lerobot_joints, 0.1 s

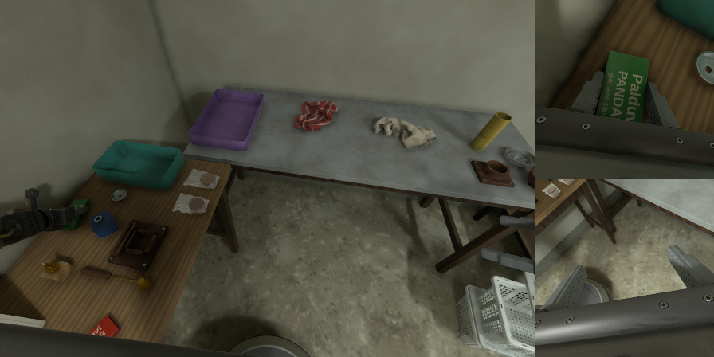R joints -37 67 42 116 -58 17 -121, 404 -457 282, 54 59 -60, 72 -69 -3, 110. L joints 25 61 -55 43 -9 12 -103, 513 747 19, 70 13 -71, 18 -98 0, 55. Torso joints 855. Base. Head 6 50. Camera 127 8 747, 64 7 -77, 10 -99 0
{"right_j1.pos": -36.6, "right_j2.pos": 67.3, "right_j3.pos": 42.4, "right_j4.pos": 116.2, "right_j5.pos": -58.0, "right_j6.pos": 16.9, "right_j7.pos": -121.5, "right_grip.pos": 100, "left_j1.pos": 24.6, "left_j2.pos": 61.1, "left_j3.pos": -54.7, "left_j4.pos": 42.6, "left_j5.pos": -9.3, "left_j6.pos": 12.5, "left_j7.pos": -102.6, "left_grip.pos": 50, "t1.pos": 855.3, "forward.pos": 0.0, "left.pos": 0.0, "turn_left.pos": 0.0, "pan.pos": 6.0, "tilt.pos": 50.1}

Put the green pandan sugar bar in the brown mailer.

{"right_j1.pos": -35.9, "right_j2.pos": 67.8, "right_j3.pos": 40.9, "right_j4.pos": 116.4, "right_j5.pos": -57.1, "right_j6.pos": 15.9, "right_j7.pos": -120.9, "right_grip.pos": 100, "left_j1.pos": 23.8, "left_j2.pos": 62.5, "left_j3.pos": -54.2, "left_j4.pos": 45.2, "left_j5.pos": -9.3, "left_j6.pos": 11.3, "left_j7.pos": -101.8, "left_grip.pos": 46, "t1.pos": 855.4, "forward.pos": 0.0, "left.pos": 0.0, "turn_left.pos": 0.0, "pan.pos": 5.9, "tilt.pos": 50.1}
